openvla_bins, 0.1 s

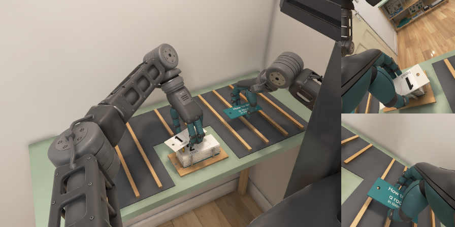R 233 -16 915, -1 78 63, -42 -57 70, 47, tips 15 15 124, 24 77 126, 7 77 126, -10 42 61. L 44 63 802, 8 78 62, -64 -44 64, 48, tips 15 -15 125, 24 -77 126, 6 -77 126, -10 -40 63. Base. Camera 1469, -6 -77 -63

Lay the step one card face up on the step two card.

128 128 128 128 128 128 85 128 128 128 128 128 128 128 128 128 128 128 128 136 130 128 128 140 138 87 128 128 128 128 128 128 128 128 128 128 128 128 128 128 128
